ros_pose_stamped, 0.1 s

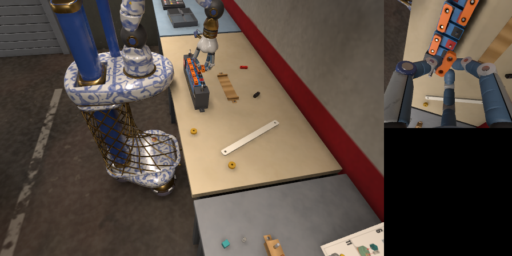R 355 -109 1031, -8 0 -100, 99 -10 -8, 14, tips 0 -18 147, 10 9 145, -10 9 144. Base. Camera 115 -961 1607, 15 64 -75, 98 -19 3
pose: {position: {x: 0.3551, y: -0.1086, z: 1.0314}, orientation: {x: -0.742, y: -0.669, z: 0.032, w: 0.028}}
gripper: {position: 0.0145}
thumb: {thumb_x: 0.0000, thumb_y: -0.0181, thumb_z: 0.1470}
index: {index_x: 0.0102, index_y: 0.0093, index_z: 0.1446}
middle: {middle_x: -0.0104, middle_y: 0.0091, middle_z: 0.1441}
base: {forward: 0.0000, left: 0.0000, turn_left: 0.000}

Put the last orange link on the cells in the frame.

pose: {position: {x: 0.3577, y: -0.0871, z: 1.0112}, orientation: {x: -0.709, y: -0.703, z: 0.034, w: 0.033}}
gripper: {position: 0.0005}
thumb: {thumb_x: 0.0000, thumb_y: -0.0079, thumb_z: 0.1427}
index: {index_x: 0.0053, index_y: 0.0030, index_z: 0.1412}
middle: {middle_x: -0.0055, middle_y: 0.0028, middle_z: 0.1412}
base: {forward: 0.0001, left: 0.0000, turn_left: 0.000}
